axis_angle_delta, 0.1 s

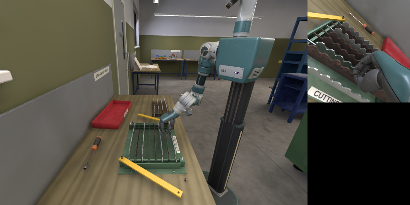R 423 -97 85, 0 -2 -100, 88 -48 1, 0, tips 17 44 121, 24 55 124, 6 54 123, -10 42 56, -22 42 51. Base. Camera 857 453 553, -49 -79 -38, -85 52 2

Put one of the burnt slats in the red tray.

position: -0.3 -0.6 0.2; rotation: 0.64 0.20 -0.74 0.1; thumb: 0.6 3.9 -2.8; index: -0.6 -2.3 -1.2; middle: -0.1 -2.0 -1.3; ring: 0.0 0.0 0.0; little: 0.1 0.0 0.0
base: 0.0 0.0 0.0
